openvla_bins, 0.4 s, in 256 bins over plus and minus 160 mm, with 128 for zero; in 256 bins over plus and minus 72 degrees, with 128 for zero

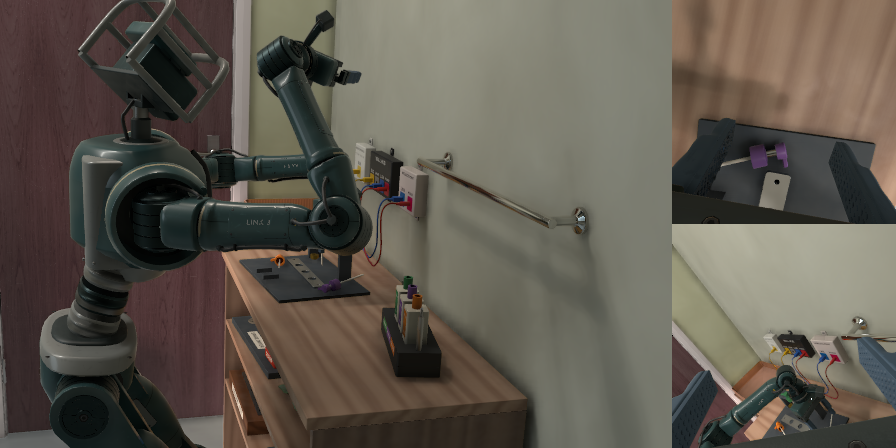R -15 -300 1533, 37 -14 92, 86 43 -28, 110. L 5 57 2019, 2 100 7, -95 4 -31, 74. Base. Camera 689, 5 -97 -24

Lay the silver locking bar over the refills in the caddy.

128 128 128 128 128 128 255 93 123 195 134 128 130 172 128 128 128
